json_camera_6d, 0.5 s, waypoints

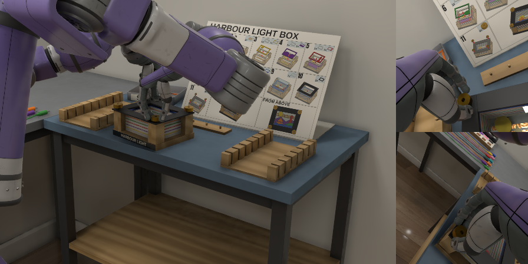R -105 -41 1335, -2 94 33, -88 -17 44, 20, tips 15 29 124, 24 64 125, 6 65 126, -10 40 65. L -131 -106 1510, -1 94 34, -42 30 -86, 20, tips 15 -30 124, 24 -64 125, 6 -65 125, -10 -40 66. Base. Camera 503, 2 -94 -34
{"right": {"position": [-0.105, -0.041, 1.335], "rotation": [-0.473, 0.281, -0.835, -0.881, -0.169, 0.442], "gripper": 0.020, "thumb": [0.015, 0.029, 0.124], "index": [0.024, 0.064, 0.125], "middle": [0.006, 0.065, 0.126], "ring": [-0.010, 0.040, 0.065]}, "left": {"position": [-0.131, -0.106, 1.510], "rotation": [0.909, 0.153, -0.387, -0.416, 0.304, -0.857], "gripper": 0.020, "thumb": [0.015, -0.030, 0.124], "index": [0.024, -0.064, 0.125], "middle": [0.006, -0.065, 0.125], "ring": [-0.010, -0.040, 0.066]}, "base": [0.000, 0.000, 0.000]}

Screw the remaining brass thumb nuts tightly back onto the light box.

{"right": {"position": [-0.105, -0.041, 1.336], "rotation": [-0.857, 0.149, -0.494, -0.515, -0.290, 0.806], "gripper": 0.002, "thumb": [0.016, 0.040, 0.121], "index": [0.023, 0.060, 0.124], "middle": [0.006, 0.059, 0.123], "ring": [-0.010, 0.040, 0.063]}, "left": {"position": [-0.132, -0.105, 1.511], "rotation": [0.567, 0.294, -0.769, -0.824, 0.177, -0.539], "gripper": 0.002, "thumb": [0.015, -0.041, 0.122], "index": [0.023, -0.059, 0.124], "middle": [0.006, -0.060, 0.123], "ring": [-0.010, -0.040, 0.060]}, "base": [0.000, 0.000, 0.000]}
